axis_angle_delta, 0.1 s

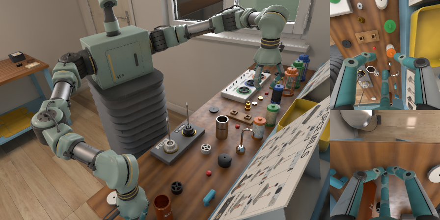R 628 -261 21, 1 0 -100, -97 24 -1, 7, tips 0 -11 146, 10 6 146, -10 5 146. L 557 378 236, 0 0 -100, 81 59 0, 47, tips 0 32 147, 27 -16 147, -28 -16 147. Base. Camera 1023 -326 680, -73 39 -56, 54 84 -11

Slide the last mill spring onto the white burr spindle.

right position: -0.7 0.9 3.1; gripper: 0.0; thumb: 0.0 0.8 -0.4; index: -1.1 -0.7 -0.6; middle: 1.0 -0.5 -0.5
left position: 0.0 0.0 0.0; gripper: 4.8; thumb: 0.0 0.0 0.0; index: 0.0 0.0 0.0; middle: 0.0 0.0 0.0
base: 0.0 0.0 0.0
